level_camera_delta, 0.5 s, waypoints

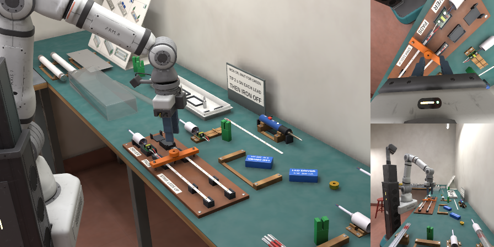R -89 666 1328, 2 100 -1, 28 1 96, 38. Base. Camera 761, -4 43 90, 100 8 0

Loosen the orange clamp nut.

R499516488501516503500 B500500500
